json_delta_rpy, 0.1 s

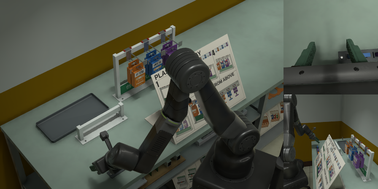R 462 287 74, 61 -24 -76, -36 -93 0, 65. Base. Camera -204 1121 1363, 37 -64 -67, -87 -49 -2

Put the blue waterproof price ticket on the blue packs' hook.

{"arm": {"position": {"x": 0.3, "y": 0.1, "z": -0.2}}, "base": {"forward": -9.4, "left": -9.2, "turn_left": 0.0}}
